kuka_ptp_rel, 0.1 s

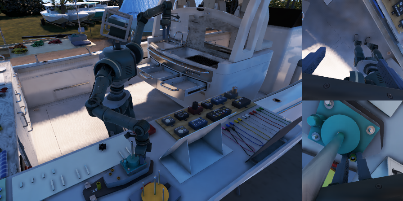R joints 44 72 -42 67 -103 88 165, 427 -594 93, 0 0 -100, -9 100 0, 18. L joints -1 141 37 93 -32 109 -148, 312 276 536, 0 0 -100, 0 -100 0, 110. Torso joints 508. Base. Camera 689 -1257 865, -27 82 -51, 95 31 0

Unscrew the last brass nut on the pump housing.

R: PTP_REL {A1 0.18, A2 0.13, A3 -0.34, A4 0.05, A5 0.20, A6 -0.15, A7 -9.47}
R: GRIP(8.7)
